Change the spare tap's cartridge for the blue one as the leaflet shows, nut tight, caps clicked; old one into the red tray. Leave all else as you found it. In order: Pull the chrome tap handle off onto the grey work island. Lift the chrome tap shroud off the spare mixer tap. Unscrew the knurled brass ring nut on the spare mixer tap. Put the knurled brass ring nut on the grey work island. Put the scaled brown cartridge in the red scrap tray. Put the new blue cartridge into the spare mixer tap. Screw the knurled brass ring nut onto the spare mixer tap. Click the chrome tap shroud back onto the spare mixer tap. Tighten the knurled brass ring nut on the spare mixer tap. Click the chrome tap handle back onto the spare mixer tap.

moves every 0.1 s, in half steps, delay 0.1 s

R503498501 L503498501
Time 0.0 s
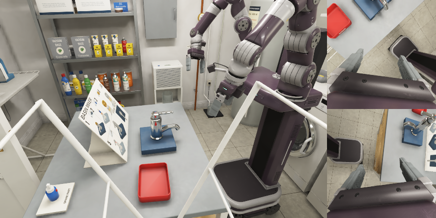C531 R548598526495584447413470461094e596498544 L553596410483596522570496572094e613501426

L502496496499496503500
L502490487499492505500
L501486481496484509500
L499484475495476515500
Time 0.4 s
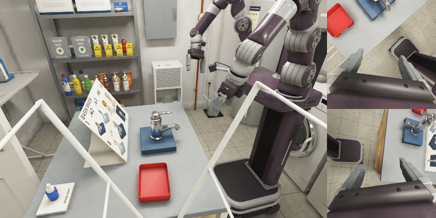C531 R548598526495584447413470461094e596498544 L553595408479596520566499575094e615501426

L498482473495472519500
L498484476496470521500
L499484478496470521500
L500484479499470522500
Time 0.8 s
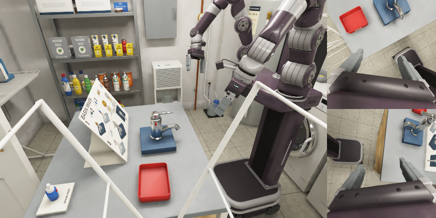C531 R548598526495584447413470461094e596498545 L552592403462592511548509587094e620498428

L498484480500470523500
L498484480500472523500
L499486482500472523500
L499486482501472522500
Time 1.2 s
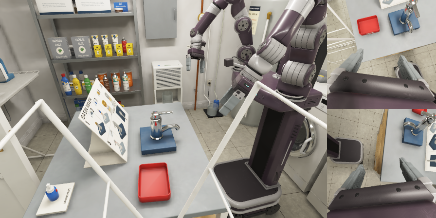C531 R548598526495584447413470461094e596498544 L551589398446584501525516596094e626496430

L499484482502474524500
L498482480503474526500
L500482479504474528500
L500482479504476528500
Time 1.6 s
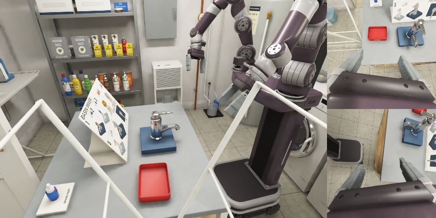C531 R548598526495584447413470461094e596498544 L551585394432573490502516599094e629496432

L500482479506476527500
L501480478507476528500
L500480477508478530500
L501478474507480528500
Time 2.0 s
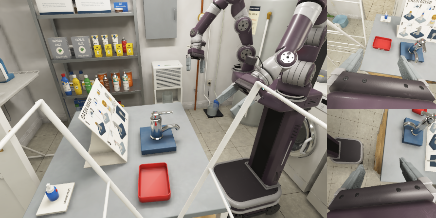C531 R548598526495584447413470461094e596498544 L550582389421558480482509598094e632498433

L501478474505482525500
L501482478504488519500
L503486485502494511500
hold
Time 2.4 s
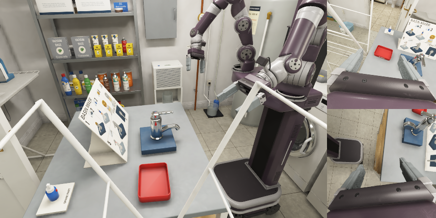C531 R548598526495584447413470461094e596498544 L550578384415546473470500595094e632499432

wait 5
L501498502
hold
hold
hold
B500501498
B499504493
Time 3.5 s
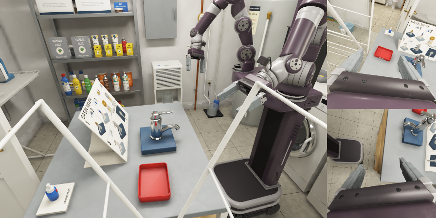C531 R548598526495584447413470461094e596498544 L550578384415546473470500595094e632499432

B499507486
B498511478
L503500498 B497515471
B497519464
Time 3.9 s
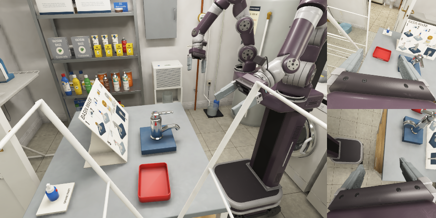C531 R551598528493584447411470465094e599498544 L547578385414546476474501596094e631499430

B497522457
B496525451
B496528446
B496531441
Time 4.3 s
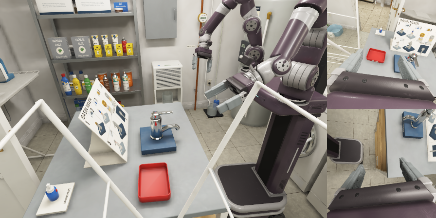C531 R559598531486584448407470477094e609498541 L537578390412546487486501599094e626499424

B495534435
B495536431
B495538428
B495540424
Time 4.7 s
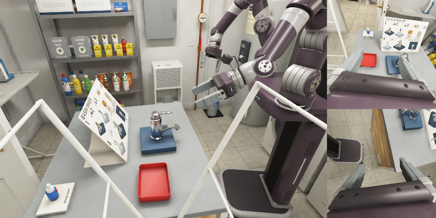C531 R573598533476584452405470495094e624498533 L524578400411546505506501600094e618499416

B495540422
B495542418
B495542419
B495543417
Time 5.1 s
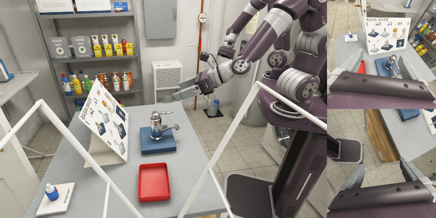C531 R590598533465584459406470518094e639498521 L510578415415546526529500596094e605499408

B495544416
B495543418
B495542420
B495541420
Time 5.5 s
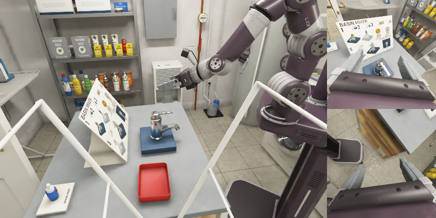C531 R607598528456584469414470541094e652498504 L500578434424546546552500585094e591499403

B495540423
B495538427
B495537430
B495535433
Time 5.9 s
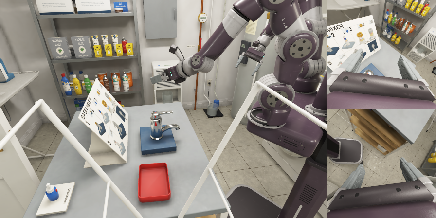C531 R621598520450584480426470560094e659498486 L496578453437546563571500570094e576499402

B495532438
B496529444
B496526451
B497523455
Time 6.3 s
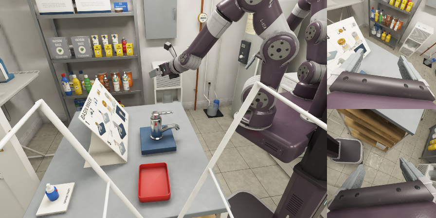C531 R631598511447584490439470573094e662498470 L495578469450546574583500556094e565499404

B497519462
B497516469
B498513476
B499509483
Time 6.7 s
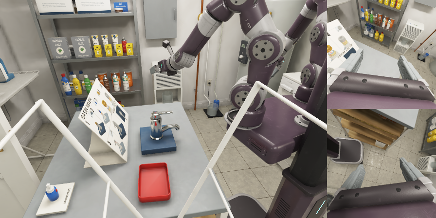C531 R637598504446584497448470580094e663498460 L496578480459546579589500545094e558499406

B499505490
hold
hold
hold
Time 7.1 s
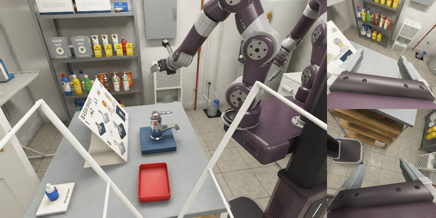C531 R638598502446584499451470582094e662498457 L497578482462546581591500542094e556499407

hold
hold
L499504487496498500500
L498510473490494499500
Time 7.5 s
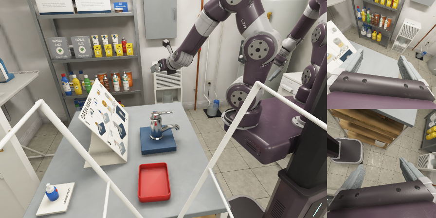C531 R638598503446584498451470582094e662498458 L497578482462546581591500542094e556499407

L497516463482488497500e513490490
Re500498504 L495522456475484496500e516486491
L497522455472482495500
L496520458470482496470
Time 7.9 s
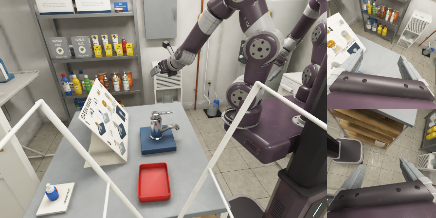C531 R638598503446584498450470582094e662498458 L496581475457556571587505549094e558498405

L496518461468482497500
L499518463469482495500
L502518467470482492500
L499514466471480494500
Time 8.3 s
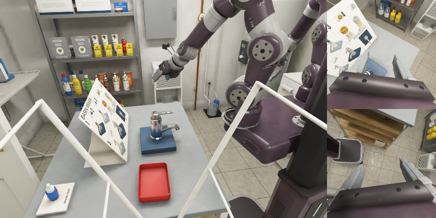C531 R638598503446584498451470582094e662498458 L495586467451571550580515558064e562498403

Re500502500 L496512465476476495500e498500508
L495510471483472494500e490494515
Re500500500 L498512473486470492500e486494520
L498512473489468493500e487496521
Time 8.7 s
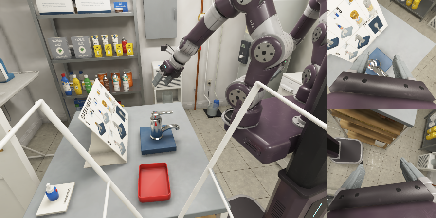C531 R638598503446584498451470582094e662498458 L495589460448581528570522568064e563499404

Re500502500 L497512471493466492500e486498520
L499514470499466494500e490498515
Re500502500 L498516469507468496500e491498508
L498518469514470496500e496500500
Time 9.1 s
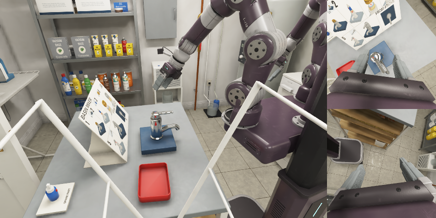C531 R638598503446584498451470582094e662498458 L494592454448585510552522582064e560499408

L498518469517472497500e498502497
L496520465518472499500e497502495
L495526464517470497500e494506497
L495530464517472497500e490508499
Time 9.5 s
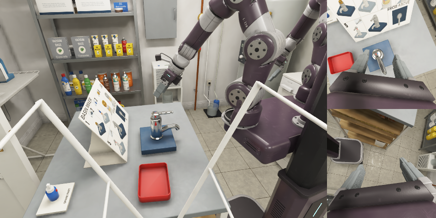C531 R638598503446584498451470582094e662498458 L494597447448585509533510594064e559499407

L495530471513478499500e486508504
L494526482509486499500
L498516492
L501504497
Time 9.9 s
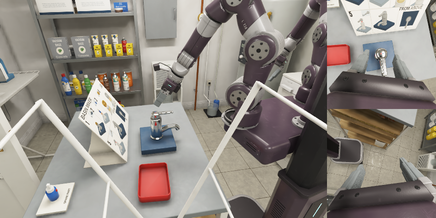C531 R638598503446584498451470582094e662498457 L492604441448585509517500599064e556501408

L500498500500500500500
hold
hold
hold
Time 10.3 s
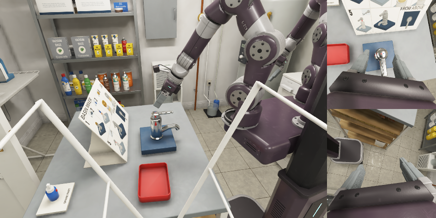C531 R638598503446584498451470582094e662498457 L492604441448585509516500599064e556501408

L501498497
L499502498
L497510502
L491524505
L486538508e470522524
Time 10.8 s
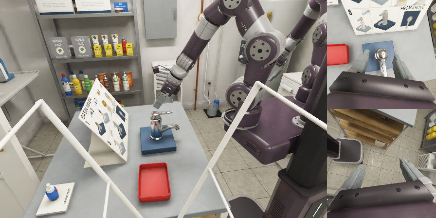C531 R638598503446584498451470582094e662498457 L491606442448585509516500599064e555502408

Re501500502 L484548509e465528527
L485552506
L486546504
L491534501
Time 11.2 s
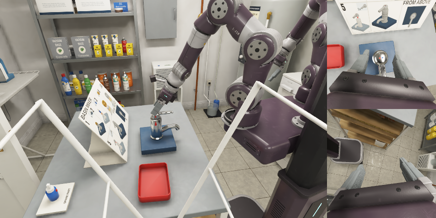C531 R638598503446584498451470582094e662498457 L488617444448585508516500599064e549509414

L496522500
L497514499
L497508499
hold
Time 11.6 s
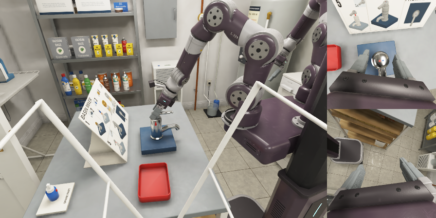C531 R638598503446584498451470582094e662498457 L487622444448585509516500599064e546514415

hold
L501498497500500500460
L501498497500500500460
L502498499500500500460
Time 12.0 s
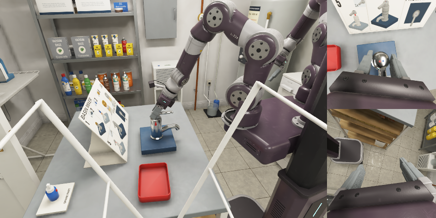C531 R638598503446584498451470582094e662498457 L486622444448585509516500599041e546514415

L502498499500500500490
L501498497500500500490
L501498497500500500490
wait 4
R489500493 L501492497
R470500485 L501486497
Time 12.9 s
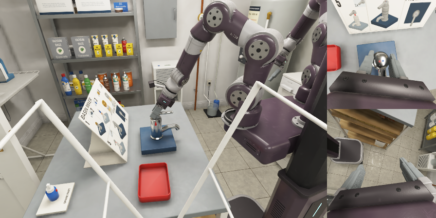C531 R638598503446584498451470582094e662498457 L486622444448585509516500599041e546514415

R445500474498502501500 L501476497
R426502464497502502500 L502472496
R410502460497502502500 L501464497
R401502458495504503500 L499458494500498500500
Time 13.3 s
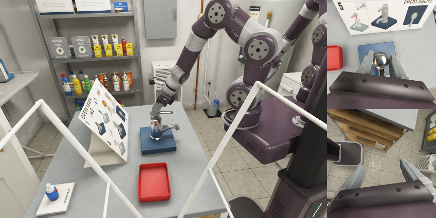C531 R627599498446584498451471582094e658497455 L486618444448585509516500599043e547511414

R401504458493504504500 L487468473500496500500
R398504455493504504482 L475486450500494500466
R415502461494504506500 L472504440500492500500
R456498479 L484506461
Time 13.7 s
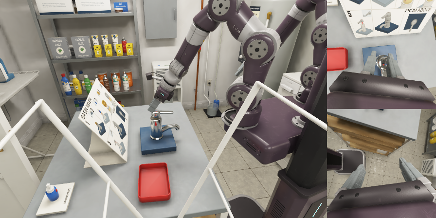C531 R605600489446584496454475585077e650497452 L483612438447585508514500599017e548506411

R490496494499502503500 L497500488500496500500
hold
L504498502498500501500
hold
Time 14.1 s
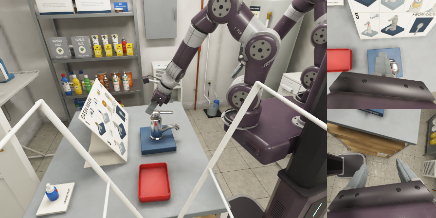C531 R599600487445583495456475586076e648497451 L481613433447585506511499599000e547507409

hold
L502498499500500500540
L507494505501500502540
L515490510500500504540
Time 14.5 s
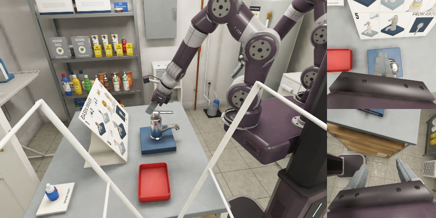C531 R599600487444583495456475586076e648497451 L481613434447585506511500599000e547507410

L524484518499500510537
L531478526497500515500e532496503
L534478531497502515500e527494507
L531482530499502514500e520494511
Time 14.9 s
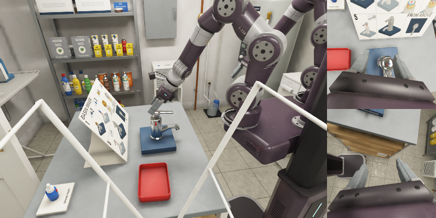C531 R599600487444583495456475586076e648497452 L486610438441581505511502599065e553506410

Re499500503 L522494522499500510500e506496515
L511502515499500505500e499502514
Le500504507
hold
